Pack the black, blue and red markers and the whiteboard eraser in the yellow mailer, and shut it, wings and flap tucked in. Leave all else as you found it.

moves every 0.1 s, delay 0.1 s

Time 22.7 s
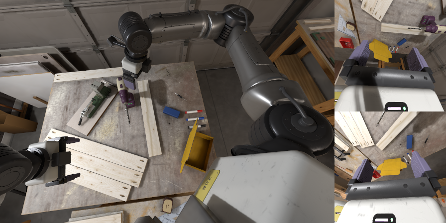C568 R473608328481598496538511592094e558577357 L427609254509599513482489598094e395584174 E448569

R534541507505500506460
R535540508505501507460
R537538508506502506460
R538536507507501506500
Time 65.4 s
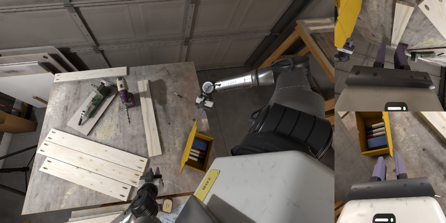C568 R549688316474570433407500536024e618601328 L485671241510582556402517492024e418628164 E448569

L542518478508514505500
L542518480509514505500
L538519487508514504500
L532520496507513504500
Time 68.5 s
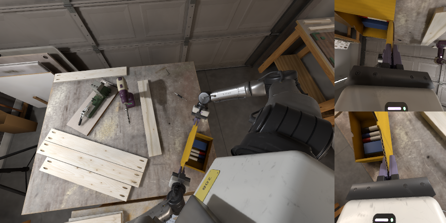C568 R545699306473570433407499536002e616612322 L521699241523569568406498534002e440647173 E448569

R494499502497511492500 L491499504497491492500
R495499502497514492500 L491499504496490492500
R500499501498516494500 L492499505496491494500
R504499500499517495500 L492500507497493496500
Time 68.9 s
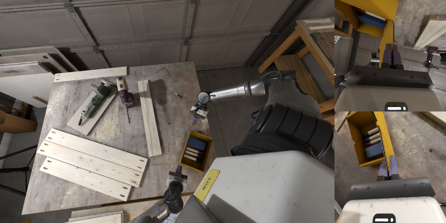C568 R542699307470570436415510552003e616613323 L517699243522570567403510521002e439646170 E448569

R505500500500518496500 L492500507497494497500
R504500499500518496500 L492500508497495498500
R505500499500518496500 L493500508497495498500
R506499499500518496500 L494500508497495498500
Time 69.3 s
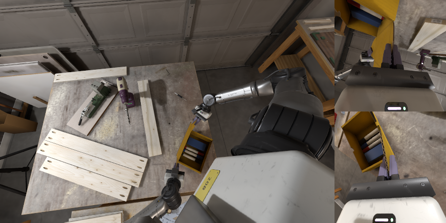C568 R545699307458573445433515572003e620608322 L514699246520573566402515513002e439646171 E448569

R507499497501518497500 L495500508497496499500
R509499496501518498500e513488494 L496500508498497500500
R510499494501518499500 L497499507498497501500
R510500494501518499500 L497499507498497501500
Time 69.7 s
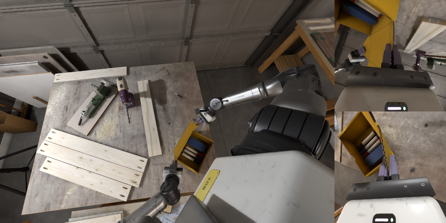C568 R548699306448575460456516588003e625603320 L511699250517575564402517507002e439646173 E448569

R509500494502518499500 L497500508498497501500
R508500494502517499500 L497500509499497501500
R508500493501517499500e489486518 L498499508498498501500
R508499492501516499500e481486528 L499499507498498501500
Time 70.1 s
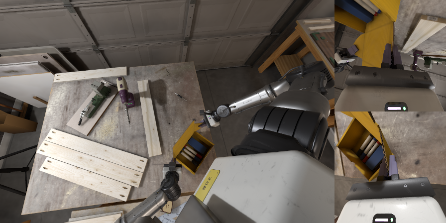C568 R552699303440576477482514597003e628598319 L510698253513577563401515502002e440646176 E448569

R509499493501516498500 L499500508499498501500
R509500493501517498500 L500500508499498501500
R508501492501517498500 L499500508499498502500
R507500491501517498500 L499499508499498502500
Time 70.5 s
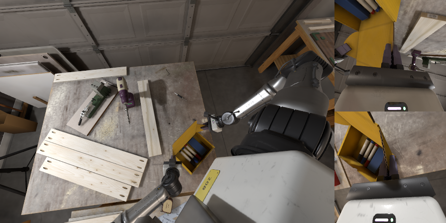C568 R556698300437578495508513599003e624594326 L509698256509578561401513498002e441647179 E448569

R507500491501518498500 L500499508499498502500
R507500490501518498500 L501500508499497502500
R507500489502517499500 L501500506500497502500
R507500488503517499500 L503500504501497503500
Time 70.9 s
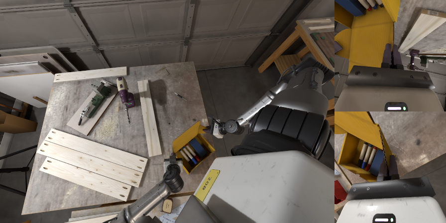C568 R558698296440579512532511594003e626597322 L509698259505580560401511495002e443648182 E448569

R506500487503518500500 L503500504502497503500
R506500487503517500500 L503500503502497503500
R505500487503517500500 L503500503502497503500
R505501487503518500500 L504500503502496503500
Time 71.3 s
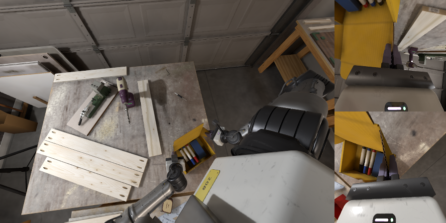C568 R562698290447578533558506581003e630603313 L511698261498578562401506490002e447649183 E448569

R504501486505517501500 L505500499504494504500
R504502485507515502500 L508501494507492505500
R504503483508515503500 L509503492508490505500
R504504484509514504500 L509504492510490505500
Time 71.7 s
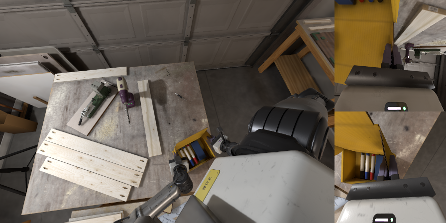C568 R563699285454574550575502566003e634611300 L513698261489574566402502482002e453652182 E448569

R502505486511513505500 L508505492512490505500
R501506488512511506500 L507506491513490505500
R502507489513509507500 L507507491514491505500
R503508489514507508500 L506508491515492505500
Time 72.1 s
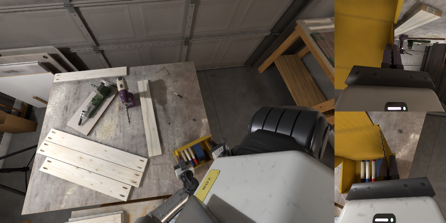C568 R565701278461558572588499548003e634620282 L517701256471558576406499465002e464656176 E448569

R503509490514506508500 L506509491515494506500
R503509490514505508500 L505510491515495506500
R503510491515503508500 L504511491516497507500
R504511492515500507500 L504511491515500507500
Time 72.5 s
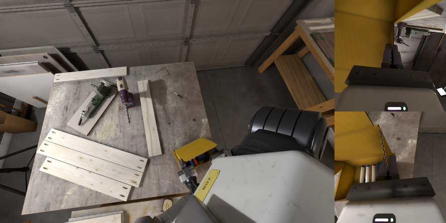C568 R566705274461534586591501541003e630628269 L519705253460535585410500457002e472658173 E448569

R503509494513500505500 L502510493512501506500
R502507496509500503500 L501507496509500505511
R501504499505500502500 L501504498
L500502500501500501500
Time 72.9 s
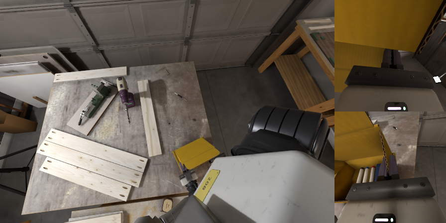C568 R567708271459516590591500542003e623635261 L520708250459517590409500458002e478659175 E448569

R500500500
L500500500
hold
hold
L504498491
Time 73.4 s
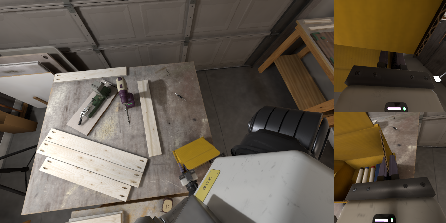C568 R567708271459516590591500542003e623635261 L521708250459515590409500458013e478659175 E448569

L509497481
L513496472e502500486
L514494470500499499500e503500485
L512493475501497494500
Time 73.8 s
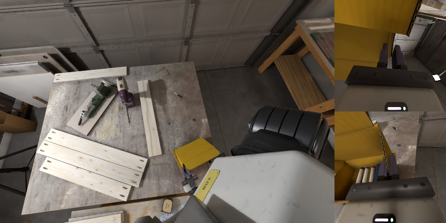C568 R567708271459516590591500542003e623635261 L525707241459516590409500458013e479659171 E448569

L510492483501495489532
L510487490501493486500
L511482493502492484500
L512479495502492483500
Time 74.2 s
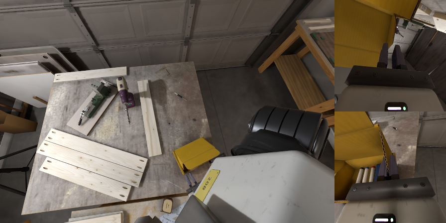C568 R567708271459516590591500542003e623635261 L530702234454522586415516451013e482659164 E448569

L512478497501492483500
L512477500501492484500
L512476502502492484500
L511476504502492484500e510500499
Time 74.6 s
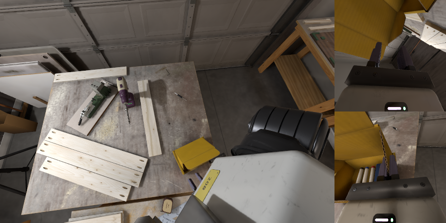C568 R567708271459516590591500542003e623635261 L534693233452532582426535442040e486659160 E448569

L510476505502492484500e510500501
L509477507501492484500
L508479509501492484500
L506480511502492484500
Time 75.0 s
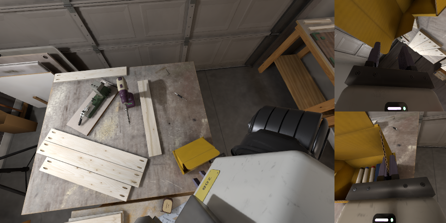C568 R567708271459516590591500542003e623635261 L539681235451544575448555434045e491659159 E448569

L505480512502492484500
L505481513502492484500
L504481515502492483500
L503482516501492484500
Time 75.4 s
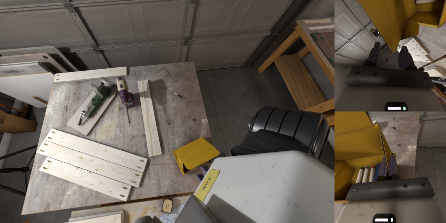C568 R567708271459516590591500542003e623635261 L542674240454553571468565431045e497658160 E448569

L503483517501492484500
L503485517502492484500e513499510
L502487517502491484500e512499510
L502489516502491484500
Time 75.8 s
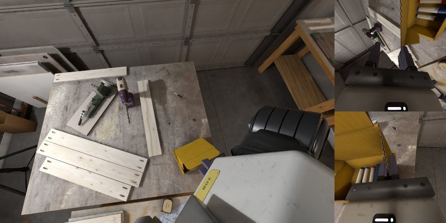C568 R567708271459516590591500542003e623635261 L543666249461563567498572431045e503658163 E448569

L502493515501492484500
L500498513501493484500
L499503512502493486500
L497513511501495491500
